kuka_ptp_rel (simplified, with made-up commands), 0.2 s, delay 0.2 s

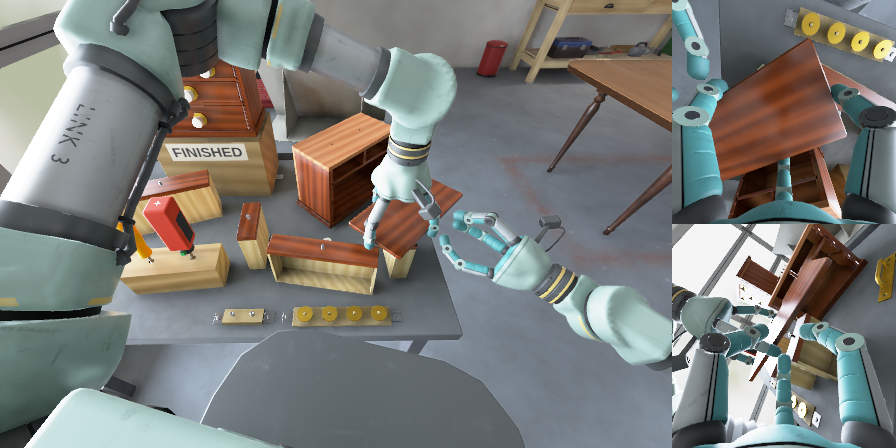R joints 32 61 -50 122 139 -8 107, 484 -123 944, 52 85 0, 0 0 -100, 40, tips 0 -28 147, 24 14 147, -24 14 147. L joints 119 8 -118 95 142 -79 65, 469 -4 945, 0 0 -100, -86 51 0, 126, tips 0 63 148, 65 -38 148, -64 -37 148. Torso joints 287. Base. Head 13 47. Camera 103 16 1322, 66 16 -73, 23 -97 0

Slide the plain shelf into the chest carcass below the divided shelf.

R: PTP_REL {A1 6.22, A2 -1.07, A3 -6.50, A4 -0.74, A5 -1.04, A6 2.48, A7 1.51}
R: GRIP(40.4)
L: PTP_REL {A1 0.04, A2 -0.03, A3 0.00, A4 0.04, A5 0.00, A6 0.01, A7 0.05}
L: GRIP(110.3)
